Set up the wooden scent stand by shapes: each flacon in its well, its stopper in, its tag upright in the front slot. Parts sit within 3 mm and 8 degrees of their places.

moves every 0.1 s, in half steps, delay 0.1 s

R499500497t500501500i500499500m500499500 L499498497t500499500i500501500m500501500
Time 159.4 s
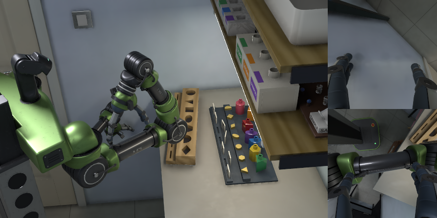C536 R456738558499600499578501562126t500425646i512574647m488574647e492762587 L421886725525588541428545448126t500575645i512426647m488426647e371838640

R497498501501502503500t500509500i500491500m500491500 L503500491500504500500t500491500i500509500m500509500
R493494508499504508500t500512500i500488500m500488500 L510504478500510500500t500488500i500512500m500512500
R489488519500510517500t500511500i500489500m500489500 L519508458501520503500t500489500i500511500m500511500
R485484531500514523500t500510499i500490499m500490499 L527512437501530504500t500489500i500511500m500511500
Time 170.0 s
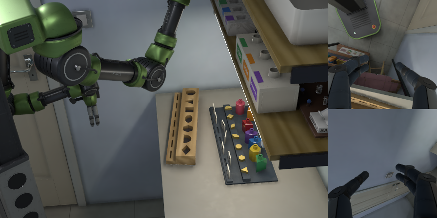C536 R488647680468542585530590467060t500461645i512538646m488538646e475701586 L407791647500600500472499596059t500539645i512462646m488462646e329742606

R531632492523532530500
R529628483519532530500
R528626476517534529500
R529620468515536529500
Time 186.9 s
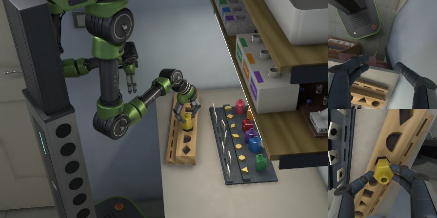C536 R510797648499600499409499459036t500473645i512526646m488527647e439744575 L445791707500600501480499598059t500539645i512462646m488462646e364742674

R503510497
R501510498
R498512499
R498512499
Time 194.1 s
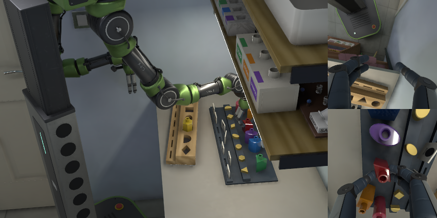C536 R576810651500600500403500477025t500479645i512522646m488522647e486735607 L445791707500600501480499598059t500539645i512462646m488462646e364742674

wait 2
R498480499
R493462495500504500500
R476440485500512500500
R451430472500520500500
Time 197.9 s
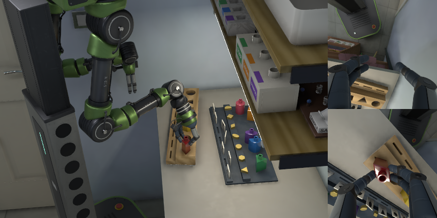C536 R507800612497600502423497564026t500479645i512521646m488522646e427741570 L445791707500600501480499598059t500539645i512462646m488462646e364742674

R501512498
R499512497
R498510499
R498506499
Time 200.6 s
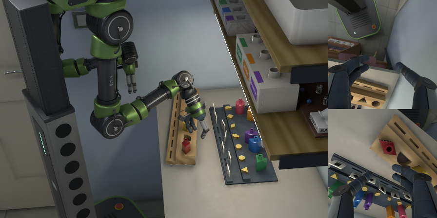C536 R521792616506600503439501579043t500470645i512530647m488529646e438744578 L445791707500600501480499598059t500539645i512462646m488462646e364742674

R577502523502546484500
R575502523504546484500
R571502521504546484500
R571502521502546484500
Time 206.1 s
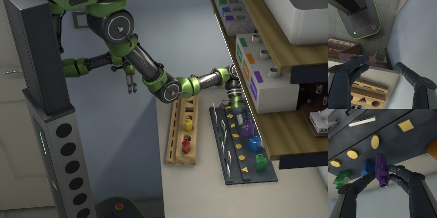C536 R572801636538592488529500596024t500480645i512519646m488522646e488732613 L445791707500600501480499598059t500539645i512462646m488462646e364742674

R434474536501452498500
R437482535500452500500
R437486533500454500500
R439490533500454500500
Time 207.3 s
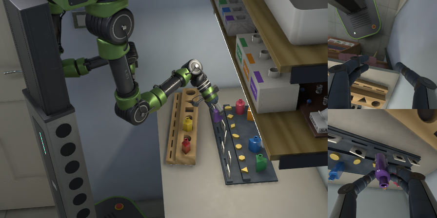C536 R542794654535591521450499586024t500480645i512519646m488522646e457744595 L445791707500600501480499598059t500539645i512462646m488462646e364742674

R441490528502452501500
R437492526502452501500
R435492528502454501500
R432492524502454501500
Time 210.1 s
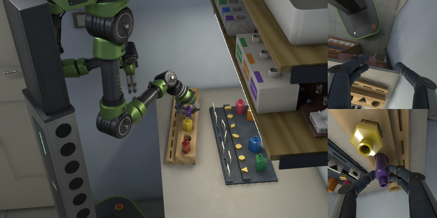C536 R511801664512592539406498533024t500480645i512519646m488522646e442745576 L445791707500600501480499598059t500539645i512462646m488462646e364742674

R498512499
R499512497
R499512497
hold
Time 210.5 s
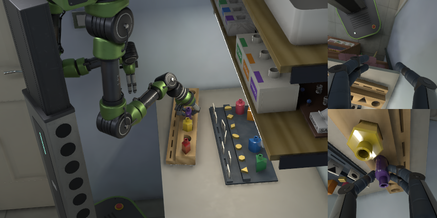C536 R511803664512592539406498533024t500480645i512519646m488522646e442745576 L445791707500600501480499598059t500539645i512462646m488462646e364742674

hold
R498500499t500512496i500488495
hold
hold
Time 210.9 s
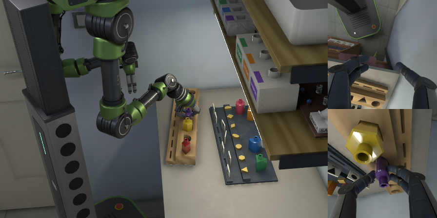C536 R511804664512591539406498533024t500480645i512519646m488522646e442745576 L445791707500600501480499598059t500539645i512462646m488462646e364742674

Rt500506498i500494498m500494498
Rt500501500i500500501m500500501
Rt500499500i500502500m500502500
Rt500498500i500503500m500503500
Rt500496500i500504500m500504500
Rt500492500i500509500m500507500
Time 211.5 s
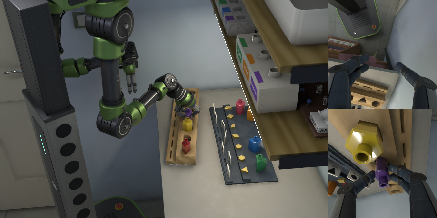C536 R511804664512592539406498533028t500477645i512522646m488524647e442745576 L445791707500600501480499598059t500539645i512462646m488462646e364742674

Rt500492500m500505500
hold
hold
hold
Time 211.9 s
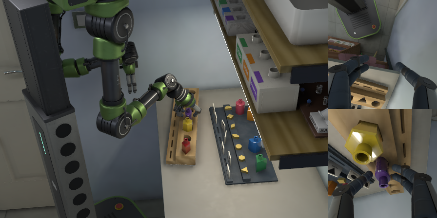C536 R511804664512592539406498533044t500469645i512530647m488530647e442745576 L445791707500600501480499598059t500539645i512462646m488462646e364742674

R498492495
R497478490
R496462482500502500500
R501446473500506500500
R519446460499514502500
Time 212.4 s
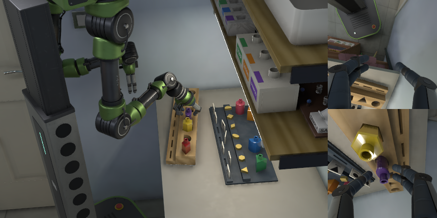C536 R511801662512592538406498533044t500469645i512530647m488530647e441744575 L445791707500600501480499598059t500539645i512462646m488462646e364742674

R546456449497522503500
R572472441496532505500
R592484439494538506500
R598494440494544506500
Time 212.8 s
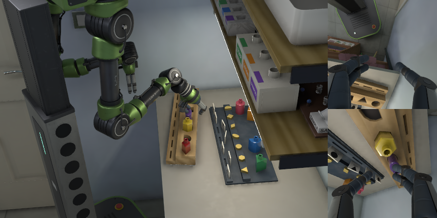C536 R519794654515592535411497546044t500469645i512530646m488530647e440744575 L445791707500600501480499598059t500539645i512462646m488462646e364742674

R597500443494546506500
R592502446494546506500
R588502449492546504500
R588502451492546504500
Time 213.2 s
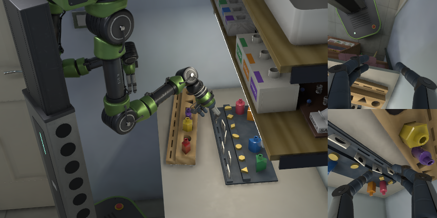C536 R536794644519594528426495567044t500469645i512530646m488530647e446745584 L445791707500600501480499598059t500539645i512462646m488462646e364742674

R586502450492546506500
R588502451494546506500
R588502449494546506500
R590502450494546506500
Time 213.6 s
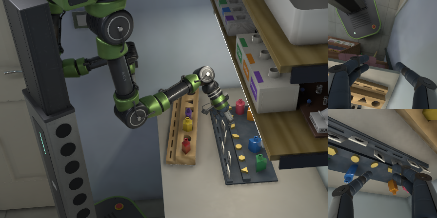C536 R551795636522596518447496585044t500469645i512530646m488530647e456745591 L445791707500600501480499598059t500539645i512462646m488462646e364742674

R592502446494546506500
R594504445494544506500
R594506445494540504500
R588510449494536504500
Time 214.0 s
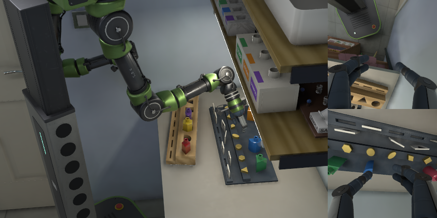C536 R566796627522597509471497596044t500469645i512530646m488530647e471742598 L445791707500600501480499598059t500539645i512462646m488462646e364742674

R575514457495528502500
R555518466497520503500
R533520480497512501500
R514516490
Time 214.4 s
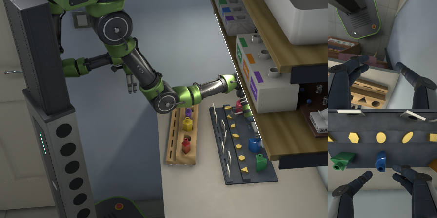C536 R579799620521598503487499599044t500469645i512530646m488530647e485736602 L445791707500600501480499598059t500539645i512462646m488462646e364742674

R503510497
hold
hold
hold
R497512501
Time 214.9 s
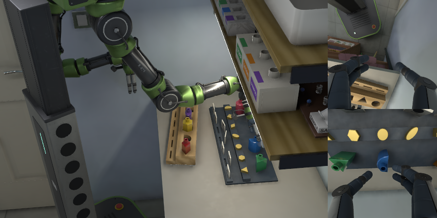C536 R580801619521598502489500599044t500469645i512530646m488530647e488735602 L445791707500600501480499598059t500539645i512462646m488462646e364742674

R497528503
R495542502
R497546503500502500500
R496542501
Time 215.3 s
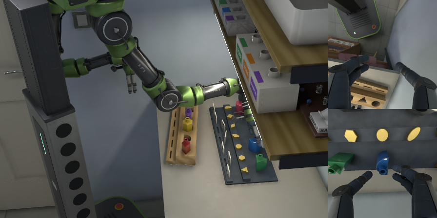C536 R580804619521598502488500599044t500469645i512530646m488530647e488735603 L445791707500600501480499598059t500539645i512462646m488462646e364742674

R497532501
R498518499
hold
R498500499
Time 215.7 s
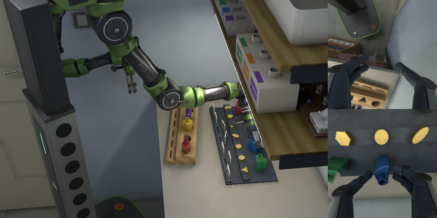C536 R580811619521598502489500599044t500469645i512530646m488530647e490734603 L445791707500600501480499598059t500539645i512462646m488462646e364742674

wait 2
Rt500504500i500495500m500495500
hold
Rt500504500i500495500m500495500
Rt500504500i500495500m500495500
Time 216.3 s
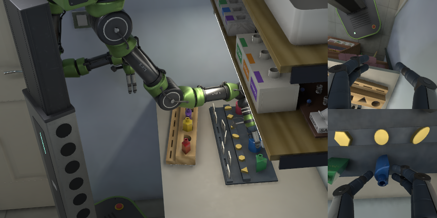C536 R580811619521598502489500599038t500471645i512527646m488527647e490734603 L445791707500600501480499598059t500539645i512462646m488462646e364742674

Rt500504500i500495500m500495500
Rt500504500i500495500m500495500
Rt500504500i500495500m500495500
Rt500499500i500501500m500495500
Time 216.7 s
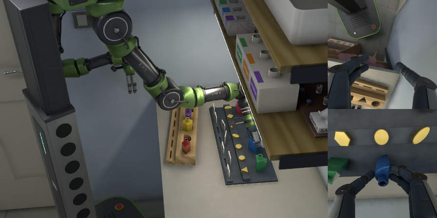C536 R580811619521598502489500599029t500475645i512522647m488521647e490734603 L445791707500600501480499598059t500539645i512462646m488462646e364742674

Rt500502499i500498499m500498499
Rt500508498i500494498m500495498
Rt500514496i500490497m500492497
Rt500515495i500489497m500490497
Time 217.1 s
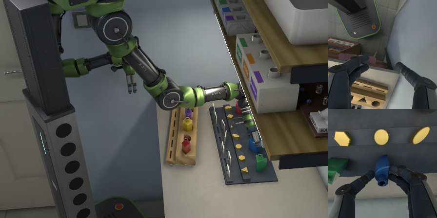C536 R580811619521598502489500599028t500475645i512521646m488519647e490734603 L445791707500600501480499598059t500539645i512462646m488462646e364742674

Ri500489497
Rm500489497
Ri500488496m500489496
Rt500512496
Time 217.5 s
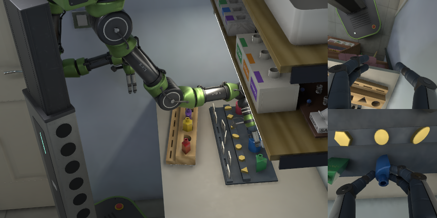C536 R580811619521598502489500599026t500478645i512521646m488520647e490734603 L445791707500600501480499598059t500539645i512462646m488462646e364742674

hold
Rt500508498i500491498m500492498
R498494499
R496482499500496500500i500492498m500493498
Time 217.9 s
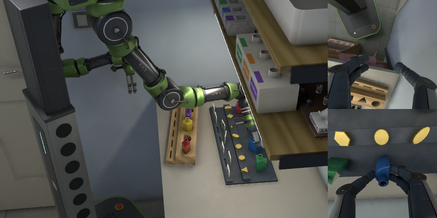C536 R580811619521598502489500599026t500477645i512521646m488519647e490734603 L445791707500600501480499598059t500539645i512462646m488462646e364742674

R492464499500492500500
R477446500500482500500
R458438504500472500500
R436444507500462500500t500511497i500491497m500491497
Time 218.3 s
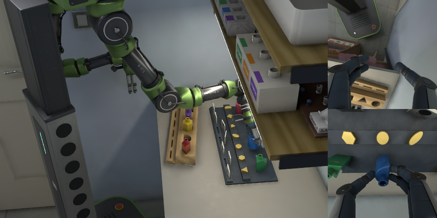C536 R578805620520598503483500599026t500477645i512521647m488519647e487736602 L445791707500600501480499598059t500539645i512462646m488462646e364742674

R423454508500456500500t500512497i500490497m500490497
R416468508500454500500t500513495i500488496m500489496
R416478508500452500500
R418484509500452500500
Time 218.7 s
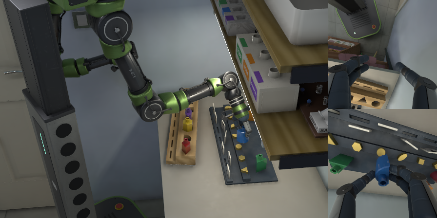C536 R566798621519598508459500591026t500477645i512521647m488519647e472742597 L445791707500600501480499598059t500539645i512462646m488462646e364742674

R418488509502452501500t500513496
R421490508502452501500
R423492508502452501500
R425492507500452500500
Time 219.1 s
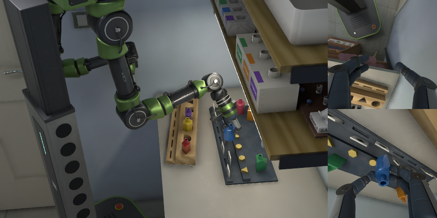C536 R552796623515598514435499576026t500477644i512521647m488519646e457745591 L445791707500600501480499598059t500539645i512462646m488462646e364742674

R425492509500452500500
R425492509500452500500
R423492508500452500500
R423490508502452501500
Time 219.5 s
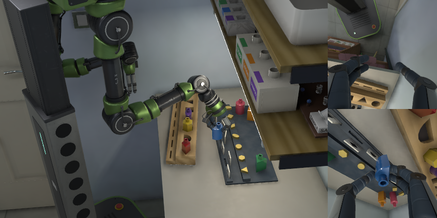C536 R540795625510598517417499555026t500477645i512521647m488519646e445745584 L445791707500600501480499598059t500539645i512462646m488462646e364742674

R421490508502452501500
R416490508502452501500
R414492509500452500500
R411494511500454500500
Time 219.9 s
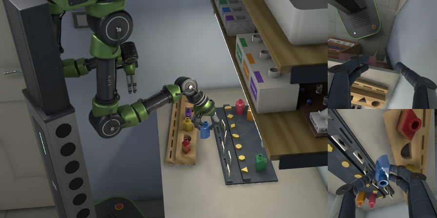C536 R526794626505598520404499530026t500477645i512521647m488519646e434744578 L445791707500600501480499598059t500539645i512462646m488462646e364742674

R413498511502458501500
R420504510502464501500
R433512508502470501500
R456520505
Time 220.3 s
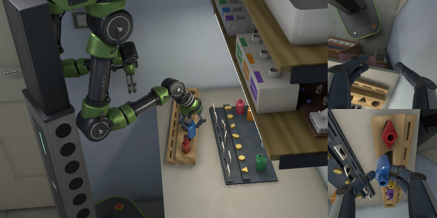C536 R512794628500598521400499506026t500477645i512521647m488519646e425741570 L445791707500600501480499598059t500539645i512462646m488462646e364742674

R478522503500490500500
R491518501
hold
hold
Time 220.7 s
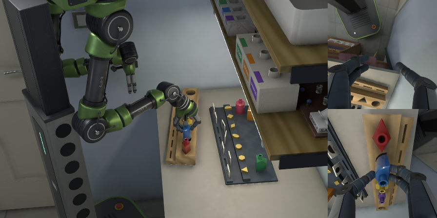C536 R508797629498598521400498500026t500477645i512521647m488519646e422739566 L445791707500600501480499598059t500539645i512462646m488462646e364742674

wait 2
R500500500
R502504501499500502500
R502508501
R502510501
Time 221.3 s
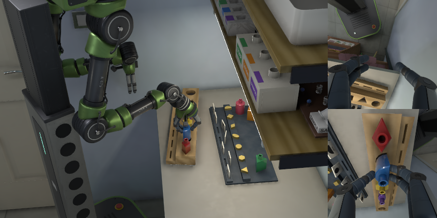C536 R508798629498598520400498500026t500477645i512521647m488519646e422739567 L445791707500600501480499598059t500539645i512462646m488462646e364742674

R500512500
R498512499
R498512499
R498512499
